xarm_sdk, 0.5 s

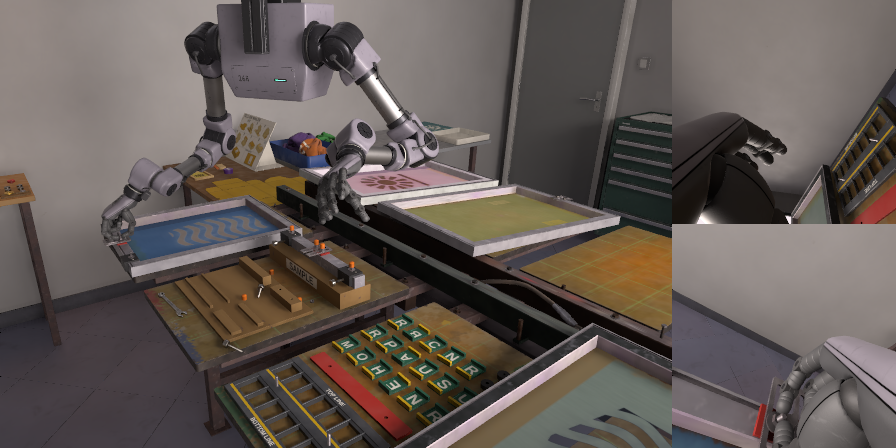R 317 -395 41, 0 2 -100, 72 -69 -1, 0, tips 15 35 108, 22 56 110, 5 43 70, -11 40 62, -27 37 56. L 427 414 282, 42 53 -74, -90 36 -26, 96, tips 15 12 123, 26 -105 124, 5 -106 125, -16 -106 122, -40 -102 103. Base. Camera 1361 842 668, -84 -40 -36, -43 90 0
right.set_servo_cartesian([316.9, -394.9, 41.1, -179.4, -0.8, 46.1])
right.set_gripper_position(0)
right.move_thumb(14.9, 35.3, 108.3)
right.move_index(21.6, 55.5, 109.6)
right.move_middle(5.0, 43.4, 69.9)
right.move_ring(-11.4, 40.2, 61.9)
right.move_little(-27.1, 37.4, 56.4)
left.set_servo_cartesian([426.7, 413.7, 282.2, -160.8, 38.8, -99.6])
left.set_gripper_position(850)
left.move_thumb(15.0, 12.0, 123.1)
left.move_index(25.9, -105.4, 124.4)
left.move_middle(5.0, -106.2, 125.3)
left.move_ring(-16.1, -106.3, 121.7)
left.move_little(-39.7, -102.0, 103.2)
base.move(0.0, 0.0, 0.0)

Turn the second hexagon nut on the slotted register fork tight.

right.set_servo_cartesian([313.7, -391.8, 40.0, -179.8, -0.6, -14.8])
right.move_thumb(16.9, 44.3, 104.3)
right.move_index(21.6, 47.5, 105.6)
right.move_middle(5.0, 43.4, 65.0)
right.move_ring(-11.4, 41.1, 57.3)
right.move_little(-27.1, 38.4, 53.3)
left.set_servo_cartesian([426.9, 413.3, 282.0, -160.8, 38.8, -99.7])
base.move(0.0, 0.1, 0.0)
